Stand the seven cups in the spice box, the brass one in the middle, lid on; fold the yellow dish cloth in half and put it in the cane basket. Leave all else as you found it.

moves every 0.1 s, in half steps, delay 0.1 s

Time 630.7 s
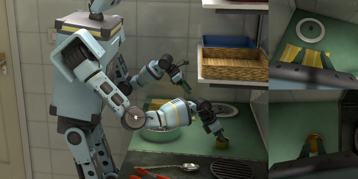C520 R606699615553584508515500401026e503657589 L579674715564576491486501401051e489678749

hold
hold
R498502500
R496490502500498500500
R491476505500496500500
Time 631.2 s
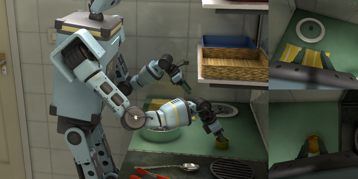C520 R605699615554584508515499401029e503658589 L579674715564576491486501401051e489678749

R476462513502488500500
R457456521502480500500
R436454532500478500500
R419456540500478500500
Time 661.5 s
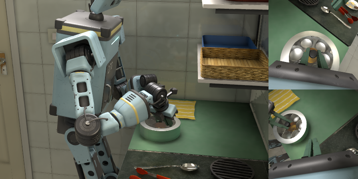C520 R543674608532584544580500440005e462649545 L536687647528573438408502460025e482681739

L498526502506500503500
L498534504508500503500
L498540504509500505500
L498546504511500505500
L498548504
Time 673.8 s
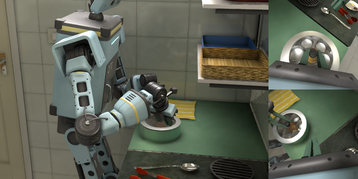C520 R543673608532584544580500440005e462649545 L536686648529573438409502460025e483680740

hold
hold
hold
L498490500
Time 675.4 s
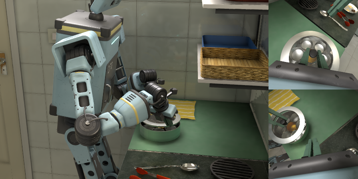C520 R543674608532584544580500440005e462649545 L535681648529573438409502460025e484680738

hold
L500510500
L500522500
L500526500
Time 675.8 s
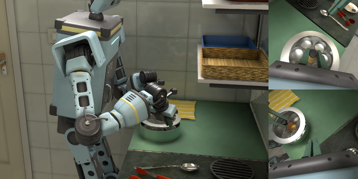C520 R543674608532584544580500440005e462649545 L535683648529573438409502460025e484680738

L498524502
L498522502
L500520500502500500500
L500522500504500502500
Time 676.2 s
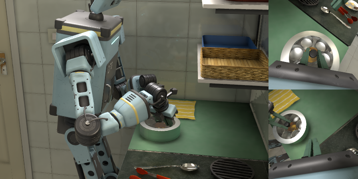C520 R543674608532584544580500440005e462649545 L535687648529573438409502460025e481681740

R500502500 L500530502506500503500
L500538502508500503500
L500544502510500503500
L500546502
hold
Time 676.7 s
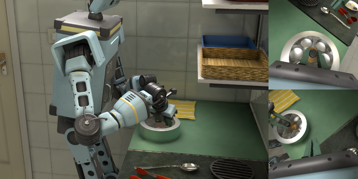C520 R542674608532584544580500440005e462649545 L535687648529572437409502460025e482680740

hold
hold
L500540502
L502532502508500503500
L502524502
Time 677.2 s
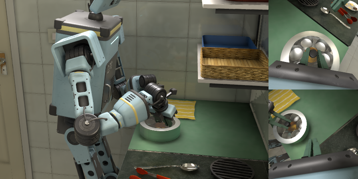C520 R542674608532584544580501440005e462649545 L535687648529572437408502460025e481681740

L502516502506500503500
L502508500504500502500
L502502500502500500517
hold
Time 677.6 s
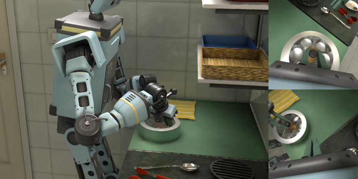C520 R543674608532584544580500440005e462649545 L535687648529573437408502460025e482681740

hold
L498502500
L498500500
L498490500
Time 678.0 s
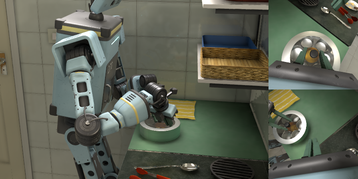C520 R543673608532584544580500440005e462649545 L536687648529573438409502460042e482681740

L500476502
L507460509
L514452514500498500500
L520466519500488502500
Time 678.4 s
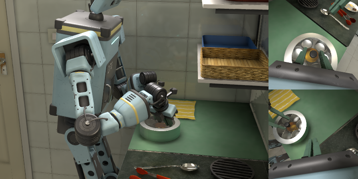C520 R543674608532584544580500440005e462649545 L536682649529573438408502460042e484680739

L522484521500478502500
L525494523500470500500
L529496528500466500500
L532498534500464500500
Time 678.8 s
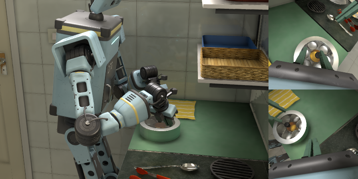C520 R543674608532584544580500440005e462649545 L541676653538573443415502447042e485680737

L538498539500464500500
L540496539500464502500
L538496539500466502500
L535498541502466500500
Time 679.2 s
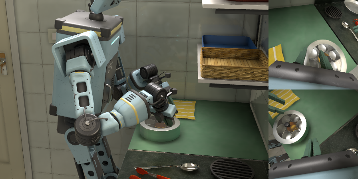C520 R543674608532584544580500440005e462649545 L549675661551573455433501426042e482681735

L535498541502464500500
L537496541500464500500
L536496539500466500500
L534496536500468500500
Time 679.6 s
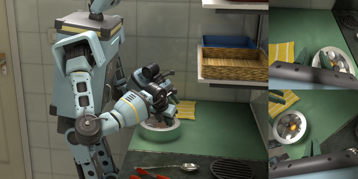C520 R543674608532584544580500440005e462649545 L557675670561573470455501411042e482681732

L528496534500470500500
L521498525500478500500
L512498514500488500500
L505500507
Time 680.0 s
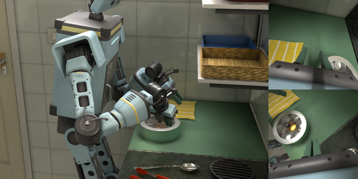C520 R543674608532584544580500440005e462649545 L563674677566573483475501403042e483680729

hold
hold
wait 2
L500500500 B497500504
B489498517
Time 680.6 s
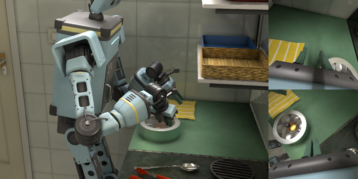C520 R543674608532584544580500440005e462649545 L564674678566573485477501403042e483680729

B478496534
B468494550
B461492560
B458491564
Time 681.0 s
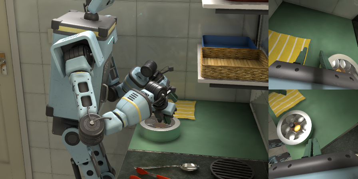C520 R540674616528584546585501448005e465649546 L555674688567573491486501401042e469680731

B459491563
B465493555
B473495543
B484497525
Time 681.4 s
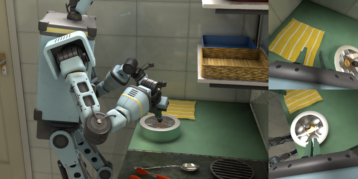C520 R531674631519584551594500465005e471649549 L532673704568573504505501400042e440680731

B495499509
hold
hold
hold
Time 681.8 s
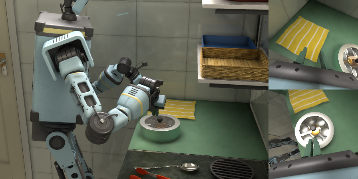C520 R529674635517584552595500469005e473649549 L526674708568573507509501400042e433680730

hold
hold
hold
R503502506498500500535 L505502505498496502497
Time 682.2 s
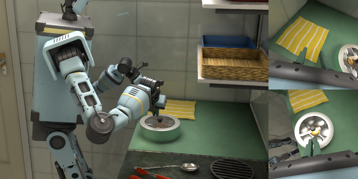C520 R529674634517584552595500469005e473649549 L526674708568573507509501400042e434680730

R505502513 L508502513496490502500
R507504525496498500500 L515504522494482503500
R512506536492498499500 L524506531491476505500
R518508549490498499500 L530508538489470507500
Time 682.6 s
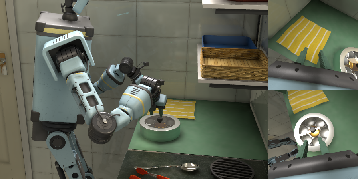C520 R530674638516585550595500470040e475650552 L528674710566574510517498401039e435680728

R521510559490498499500 L531508542489466507500
R520510565488496499500 L529508542487466506500
R522510565486496498500 L529508542487466508500
R522510565488496499500 L529508540489468509500
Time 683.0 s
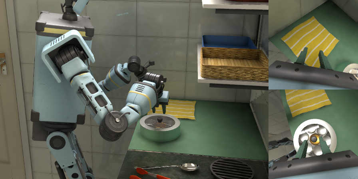C520 R534676650516589544596497472040e485654566 L535676719559579518540491409039e442677724

R522510565488496499500 L531508540489468507500e541482507
R522510565488498499500 L531508540487466506500e544482521
R522510567488498499500 L531508544487466506500e543478511
R522510565486496498500 L529508542489466507500e540478499
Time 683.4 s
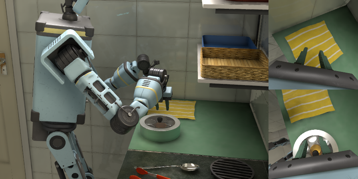C520 R538678663516592536597494475040e495655582 L541677727550583524560486421039e451673724

R522508565486496498500 L530506538489466507500
R520512565488496499500 L528508538487468506500
R522508567488496499500 L530506538487468506500
R522508565486496498500 L528508538489466507500
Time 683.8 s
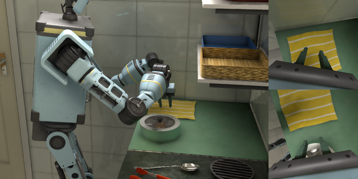C520 R544681679515595526597490479040e502652599 L549679737538589527581483444039e460668724

R521510561486498498500 L526508535489466507500
R520518555490498501500 L519506524487466506500
R520528549491496505500 L514506518487468506500
R520542537497498510500 L519516523491474509500
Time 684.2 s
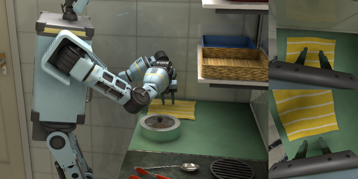C520 R548684693515597517598488483040e506646616 L554681745525593527593483469039e470661724

R515554524501500512500 L529530530494480513500
R513552512503500510500 L529552526500488516500
R510542503503500508500 L526568515502496516500
R504530498501500506500 L515558506503500512500
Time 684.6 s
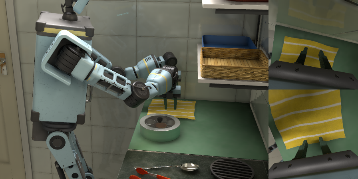C520 R551693698507599515599495484040e505644626 L559686750514596525598490484039e478652727

R502518498502500504500 L508536501501502508500
L502518498
R500502500
hold
